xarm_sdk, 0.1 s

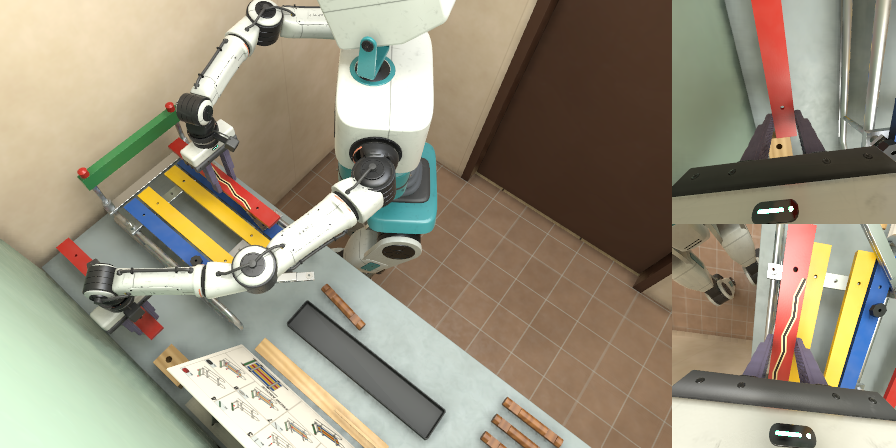R 427 147 188, -7 5 -100, 59 81 0, 39. L 574 503 89, 0 0 -100, -57 -82 0, 39. Base. Camera 102 820 1255, 2 -47 -88, -100 -7 2
right.set_servo_cartesian([427.0, 146.9, 187.9, 180.0, -5.0, 144.2])
right.set_gripper_position(260)
left.set_servo_cartesian([573.7, 503.0, 89.0, -179.8, 0.1, -35.0])
left.set_gripper_position(260)
base.move(0.0, 0.0, 0.0)

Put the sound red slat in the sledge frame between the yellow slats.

right.set_servo_cartesian([426.9, 146.7, 188.4, 179.9, -4.9, 144.2])
right.set_gripper_position(129)
left.set_servo_cartesian([571.0, 501.9, 143.6, -179.9, -0.1, -35.0])
left.set_gripper_position(167)
